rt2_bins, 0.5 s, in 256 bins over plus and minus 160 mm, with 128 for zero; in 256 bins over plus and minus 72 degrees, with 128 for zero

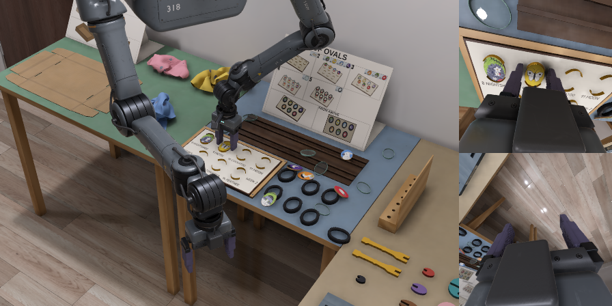R 537 -183 247, 0 0 -100, 0 -100 0, 94. L -95 158 25, 0 0 -100, 87 50 0, 49. Base. Camera 1437 -554 1361, -70 33 -63, 43 90 0

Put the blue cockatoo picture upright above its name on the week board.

0 128 128 128 128 128 128 0 132 134 143 128 128 129 123 128 128 128
